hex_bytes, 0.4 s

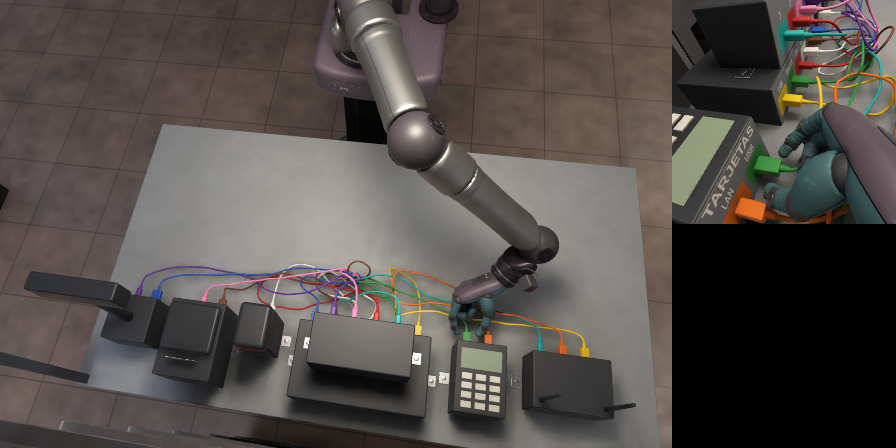R 209 1113 230, -7 70 -71, -99 5 15, 17, tips 15 24 124, 15 69 125, 6 43 73, -10 40 66, -21 39 59. Base. Camera 1950, -6 91 40, 100 7 0

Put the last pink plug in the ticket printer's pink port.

7AF8047CF7557FB7FBD2F80080080080080080080180F80B800800800800800800800800800
